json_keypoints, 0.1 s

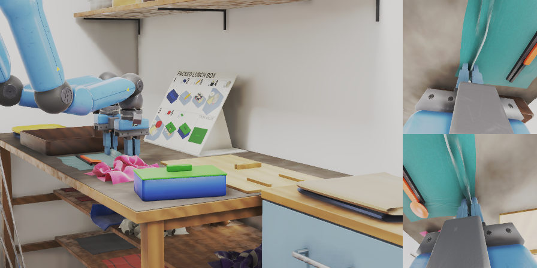R 487 -32 13, 0 0 -100, 100 -9 1, 11. L 505 156 13, 0 0 -100, -100 10 0, 11. Base. Camera -421 -1776 344, 55 83 -13, 83 -55 -1
{"right": {"points": [486.2, -31.4, 133.3, 471.4, -30.1, 13.2, 502.2, -33.0, 13.4]}, "left": {"points": [504.6, 155.4, 133.3, 489.7, 157.1, 13.2, 520.6, 154.2, 13.4]}, "base": [0.0, 0.0, 0.000]}

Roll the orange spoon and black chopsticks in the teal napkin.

{"right": {"points": [485.9, -32.3, 132.0, 472.2, -30.5, 12.0, 499.0, -33.3, 12.0]}, "left": {"points": [503.7, 156.0, 132.0, 491.0, 157.5, 11.9, 517.9, 154.9, 12.1]}, "base": [0.0, -0.2, 0.000]}
